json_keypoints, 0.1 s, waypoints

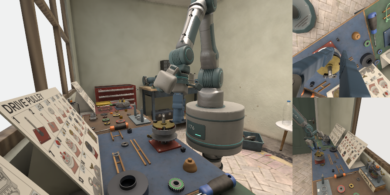R 452 193 124, 23 17 -96, 77 57 29, 21. Base. Camera 789 606 300, -44 -88 -16, -89 46 -5
{"arm": {"points": [424.7, 172.6, 238.8, 436.5, 181.3, 117.9, 468.5, 204.8, 129.8]}, "base": [0.0, 0.0, 0.000]}

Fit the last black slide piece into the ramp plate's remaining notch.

{"arm": {"points": [425.4, 198.6, 223.9, 438.1, 202.1, 102.8, 476.4, 213.1, 114.2]}, "base": [-0.2, -0.7, 0.000]}
